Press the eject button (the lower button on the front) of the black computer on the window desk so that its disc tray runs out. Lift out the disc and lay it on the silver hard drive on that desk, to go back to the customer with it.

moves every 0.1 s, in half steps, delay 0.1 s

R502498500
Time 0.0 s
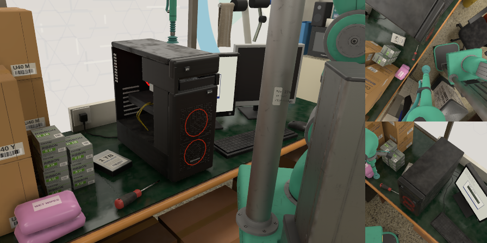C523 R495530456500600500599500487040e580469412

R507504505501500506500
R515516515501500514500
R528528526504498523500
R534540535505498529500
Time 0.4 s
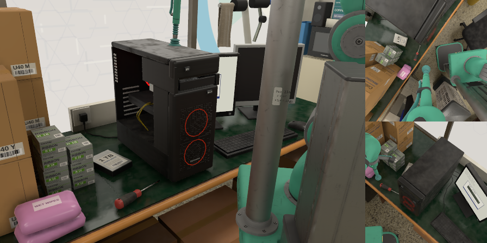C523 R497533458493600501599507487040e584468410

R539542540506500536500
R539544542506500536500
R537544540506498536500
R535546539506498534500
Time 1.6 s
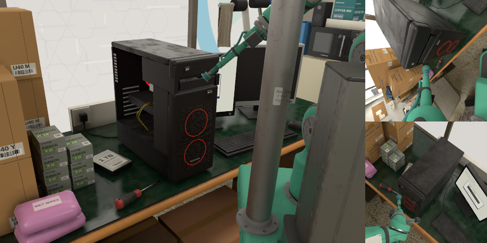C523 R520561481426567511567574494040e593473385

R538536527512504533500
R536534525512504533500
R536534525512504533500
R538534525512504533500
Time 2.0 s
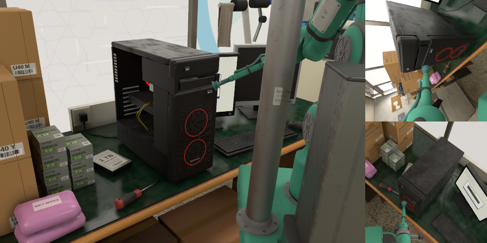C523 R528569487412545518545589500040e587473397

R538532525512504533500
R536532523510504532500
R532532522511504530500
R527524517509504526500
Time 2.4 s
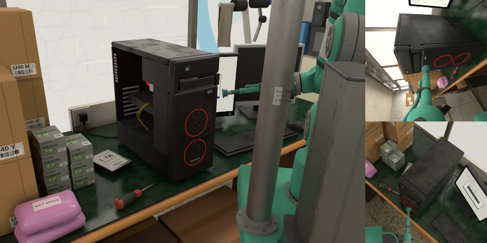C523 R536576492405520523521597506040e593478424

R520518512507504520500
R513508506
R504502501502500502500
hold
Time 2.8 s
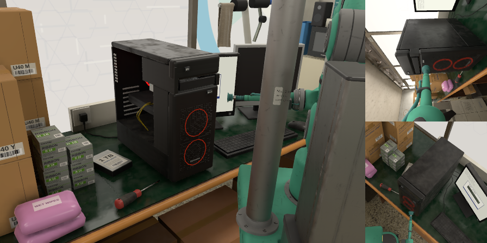C523 R540580495404507525510599510040e601486440

hold
hold
hold
R485498505
R470496511
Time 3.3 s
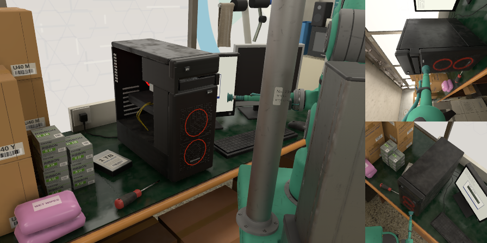C523 R540580495403507525510599510040e601486440

R455496514
R448496515
R455498514
R468498510
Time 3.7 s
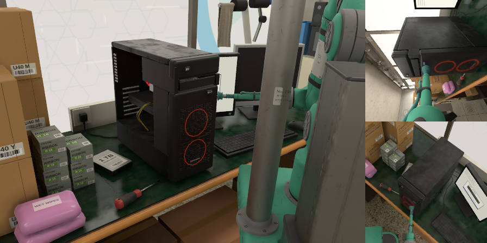C523 R531580498403507525510599510040e596486441

R475498512
R479498514
R486498510
hold
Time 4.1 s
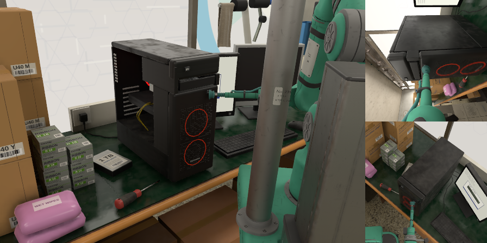C523 R524579500403507525510599510040e593486443

hold
R506498501
R527498497
R550500493498500498500
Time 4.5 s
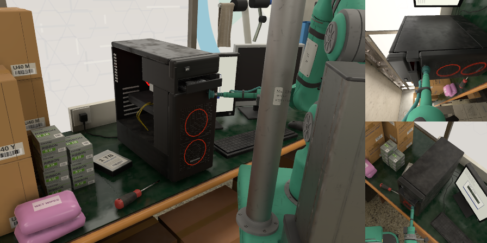C523 R524579501403507525510599510040e593486443

R565508498496500489500
R568514507494500479500
R557508513493500470500
R544496514492498466500
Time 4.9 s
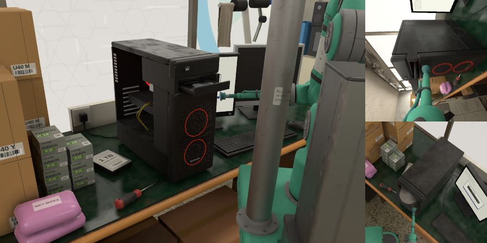C523 R537581501405516525518598507040e597484439

R535482511490498464500
R531470508490500464500
R524458502490500466500
R518452499490500466500
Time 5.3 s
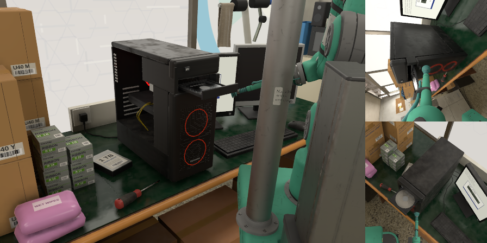C523 R545578503412541523543590501040e593476423

R511448496492500466500
R508446491492500466500
R503448486490498466500
R495450483490498468500
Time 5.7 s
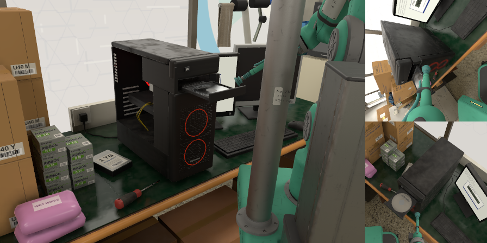C523 R548567502426564520565576496040e587472404

R488456477490500468500
R483464470490500466500
R476472467490500468500
R472480464489500470500
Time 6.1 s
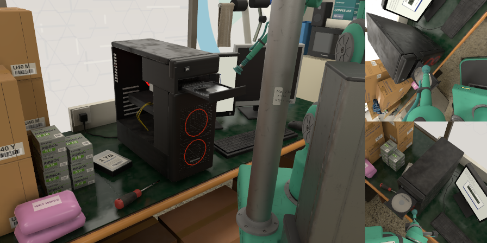C523 R546558497445582515582556491040e588471393

R468488462491500470500
R467494461491500470500
R465502459491500470500
R465510461491500472500
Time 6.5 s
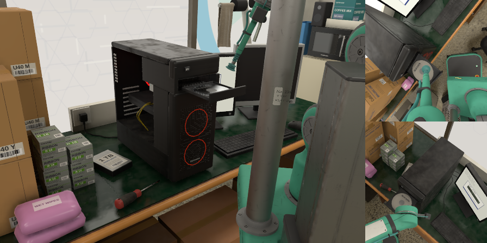C523 R539555489467594509593534488040e594471391

R465516461491500472500
R463522459491500472500
R467524461493500474500
R475520471493500480500
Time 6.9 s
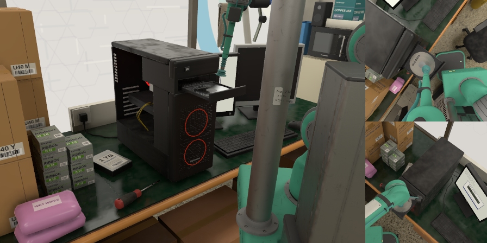C523 R530558480490599503599511487040e594470400

R485514481494500489500
R494506491
hold
hold
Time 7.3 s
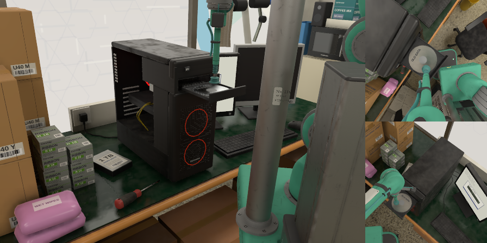C523 R526562475500600500599500486040e591470405

hold
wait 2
R502498500
hold
hold
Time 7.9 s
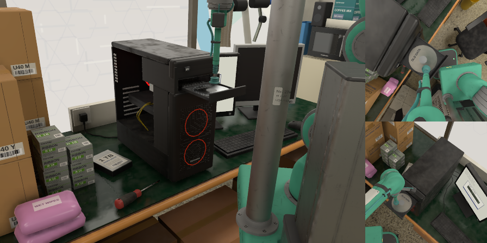C523 R526562475500600500599500486040e591470405

R504518501
R504536501
R502534498
R502526498
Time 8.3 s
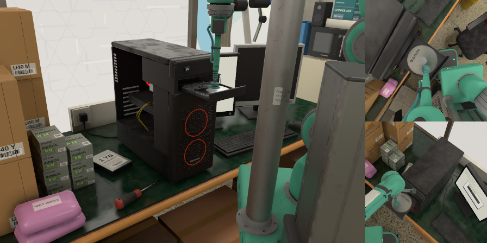C523 R527567475500600500599500486040e590470406

R502518500
R502512500
R502510500
R502508500
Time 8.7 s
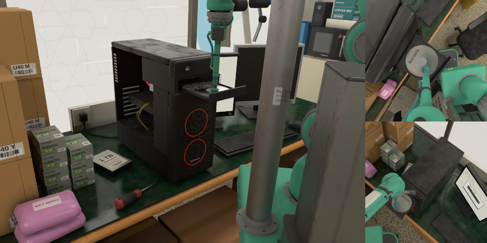C523 R527571475500600500599500486040e590470406

hold
R502502500
R502502500500500500460
hold
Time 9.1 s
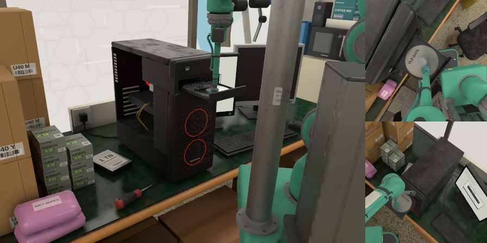C523 R527572475500600500599500486040e589470406

hold
hold
hold
hold
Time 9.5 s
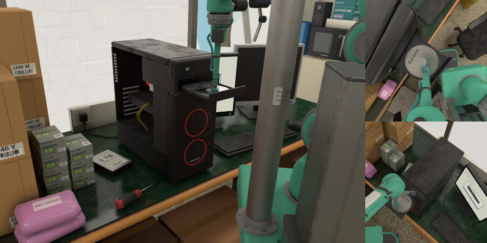C523 R527572475500600500599500486000e589470406

R500498500
hold
hold
hold
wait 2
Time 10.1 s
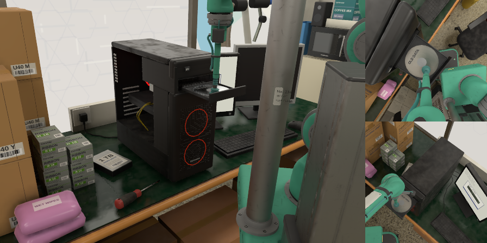C523 R527572475500600500599500486000e589470406

R499500504
hold
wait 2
R500486500
R497470495
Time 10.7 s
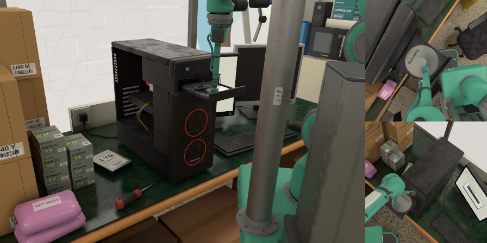C523 R527572475500600500599500486000e589470407

R489454482
R480446468
R465448447
R450458432
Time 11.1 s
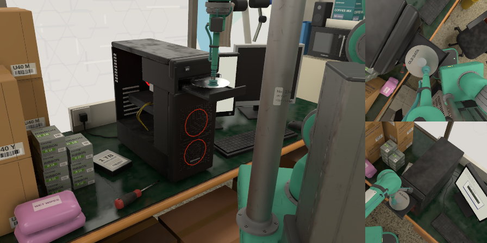C523 R524563471500600501599500486000e592470404

R433472433
R422488441
R412510457498498502500
R409530473
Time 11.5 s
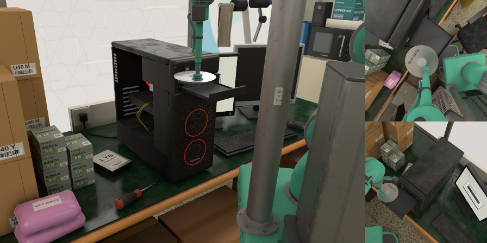C523 R510556456501600501599499486000e591470406

R412548494
R418560513
R425568529
R432572538
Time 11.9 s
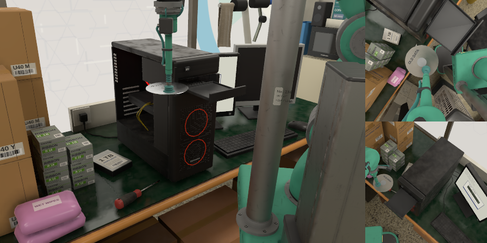C523 R491566454501600500599499487000e576471414

R439574544
R442574548
R445576553
R447576555
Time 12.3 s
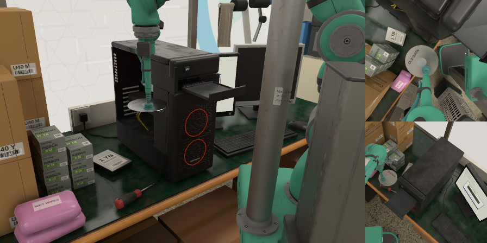C523 R477581462501600500599499487000e559476422

R449574556
R449574556
R449576556
R451576556
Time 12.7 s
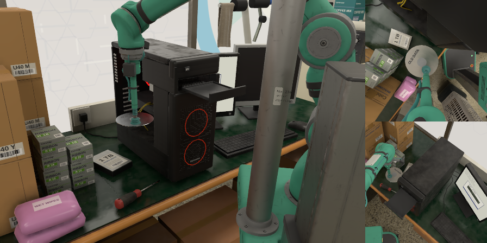C523 R465598473501600500599499487000e543485432

R451574558
R451574558
R449574556
R449574554502502502500
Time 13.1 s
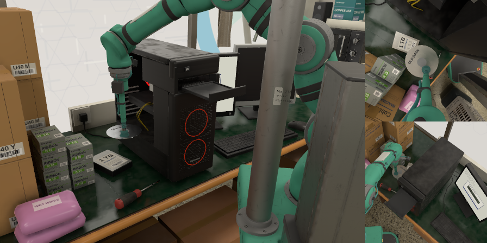C523 R454614485501600500599499487000e529498442

R449574554
R449572554
R450568552
R453564546
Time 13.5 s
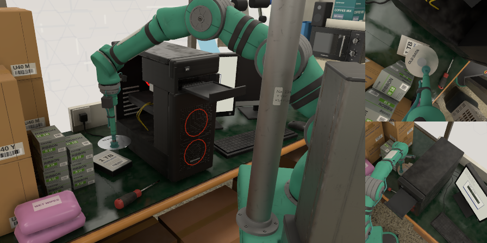C523 R442630496501600500599499486000e517516451

R461552535
R473538527
R485518515
hold
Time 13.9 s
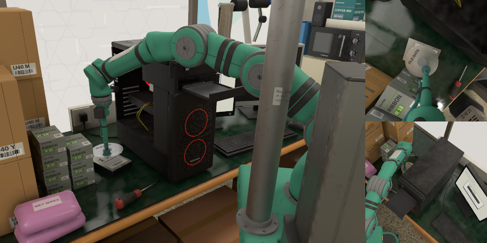C523 R434642504501600500599499486000e510533456

R500498502
hold
hold
R502508502
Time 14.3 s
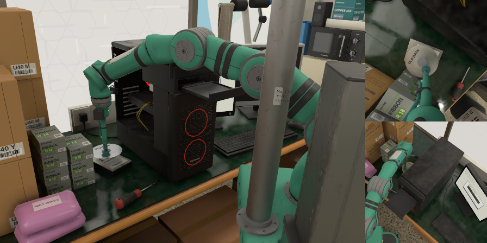C523 R433643505500600500599500486000e510534457

R502518502
R500532502
R500538502
R500534502
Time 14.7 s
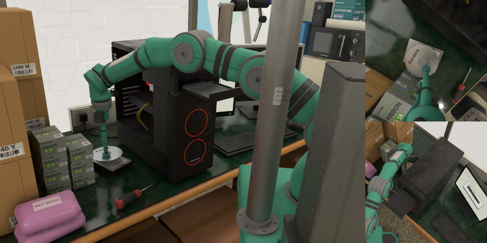C523 R433647505500600500599500486000e509536457

R500522502
R502518500
R502516500
hold
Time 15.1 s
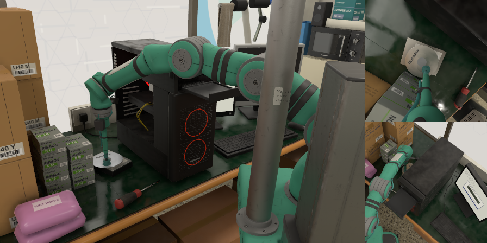C523 R433653505500600500599500486000e508540458

R500502502
hold
hold
R502500500500500500530
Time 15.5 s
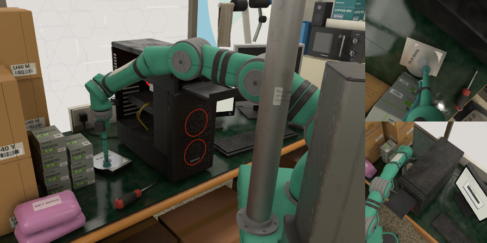C523 R433655505500600500599500486000e508541458

hold
hold
hold
hold
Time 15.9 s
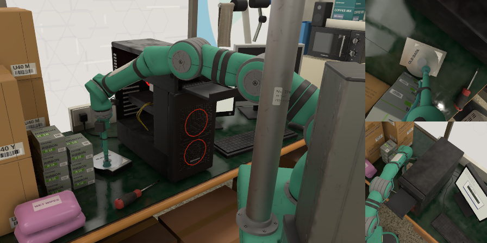C523 R433655505500600500599500486040e508541458

hold
hold
R502490498
R502476498
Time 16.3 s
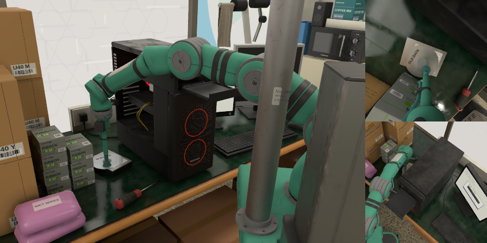C523 R433655505500600500599500486040e508540458

R505456497
R509438494
R518424489
R528416483
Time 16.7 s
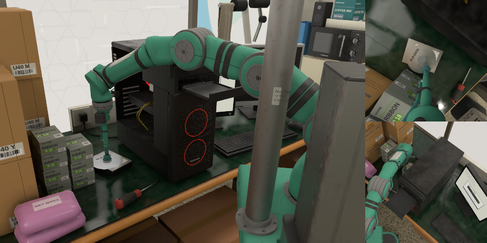C523 R434644504500600500599500486040e510534457

R534416480
R537420478
R532436482
R523450486
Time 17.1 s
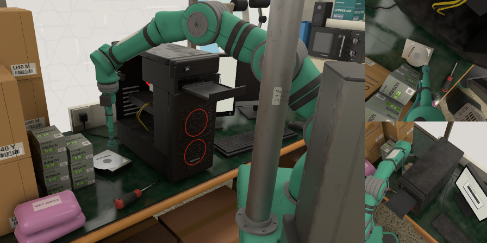C523 R441627500499600501599501486040e517517452

R514474492
R507490497
hold
hold
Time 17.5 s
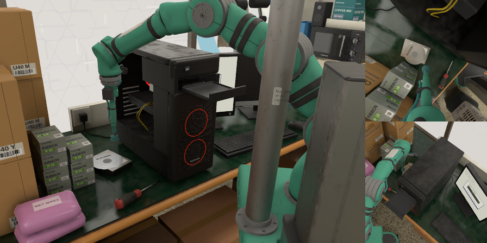C523 R443623499500600500599500486040e520512450

hold
hold
R500496498
R501494496
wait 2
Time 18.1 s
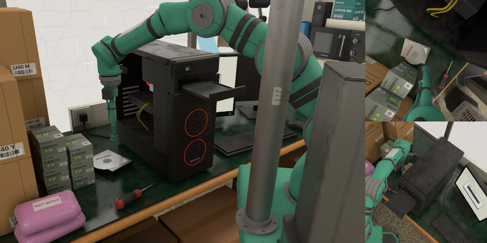C523 R443622498500600500599500486040e520512450

hold
R502498500
hold
hold
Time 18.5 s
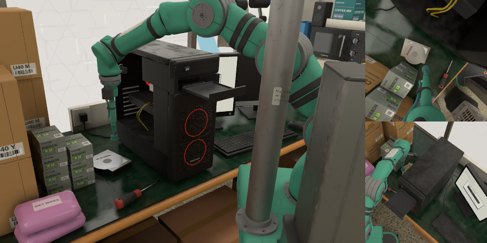C523 R443622498500600500599500486040e520512450

hold
hold
hold
hold
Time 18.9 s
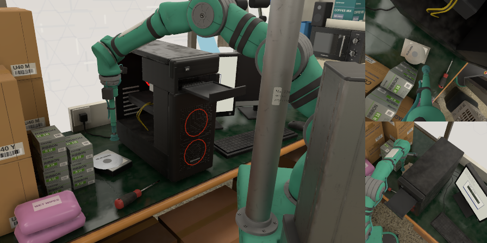C523 R443622498500600500599500486040e520512450

done
